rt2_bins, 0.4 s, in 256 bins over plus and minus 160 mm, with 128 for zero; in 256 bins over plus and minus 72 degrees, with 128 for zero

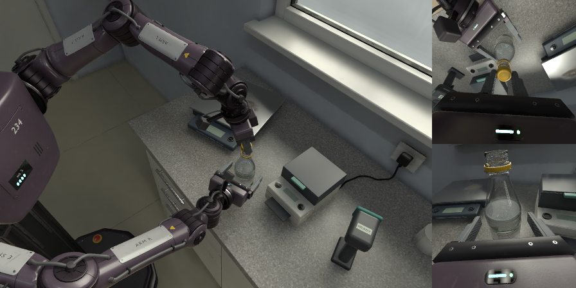R 656 183 107, 40 87 -29, 91 -42 0, 95. L 654 184 242, 24 8 -97, -34 94 0, 31. Camera 656 -365 892, -10 63 -77, 99 14 -1

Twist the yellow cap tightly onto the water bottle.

0 130 133 126 128 128 128 35 128 127 126 128 129 128 255
